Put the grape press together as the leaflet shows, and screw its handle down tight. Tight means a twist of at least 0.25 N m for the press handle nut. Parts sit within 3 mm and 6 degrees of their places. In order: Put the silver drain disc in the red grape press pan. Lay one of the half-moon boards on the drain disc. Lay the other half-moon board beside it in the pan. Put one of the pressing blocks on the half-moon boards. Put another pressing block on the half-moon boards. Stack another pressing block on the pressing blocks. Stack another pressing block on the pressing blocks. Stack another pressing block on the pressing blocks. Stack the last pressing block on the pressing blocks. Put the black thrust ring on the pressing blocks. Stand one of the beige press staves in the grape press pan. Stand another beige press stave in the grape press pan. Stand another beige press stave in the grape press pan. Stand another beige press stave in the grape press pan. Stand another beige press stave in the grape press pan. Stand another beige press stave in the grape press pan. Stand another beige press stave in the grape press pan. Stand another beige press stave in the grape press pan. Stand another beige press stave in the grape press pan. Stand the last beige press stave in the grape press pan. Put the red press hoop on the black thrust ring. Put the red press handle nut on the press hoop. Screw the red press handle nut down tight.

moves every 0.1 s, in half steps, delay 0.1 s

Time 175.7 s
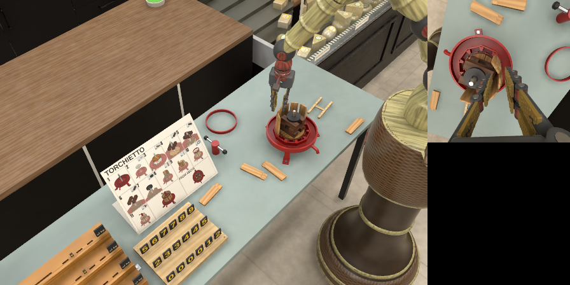C550 R552800546500600498404500529030e613647527

R459560401499428502500
R462574412500428500500
R463580422500428500500
R463586427499428502500
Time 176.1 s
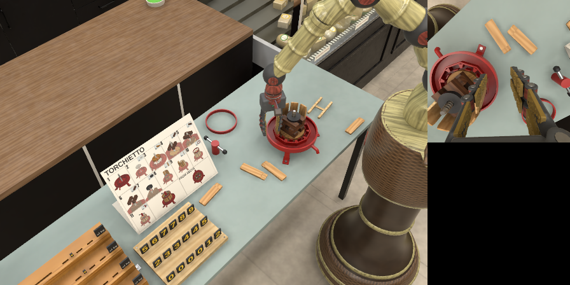C550 R543812525502600498403501476048e602656517

R462586428500428504500
R465580432500432504500
R467568440500442504500
R476550457501458503500
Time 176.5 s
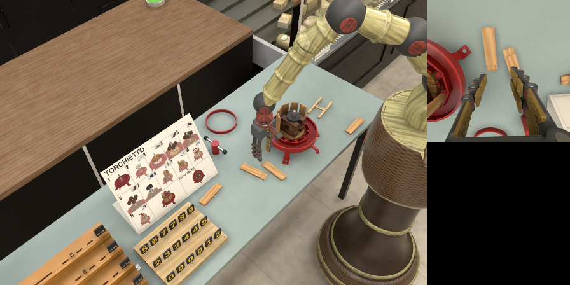C550 R534830510502600500428501431048e589671508

R485532473501472503500
R494512490
R501500498498496503500
hold
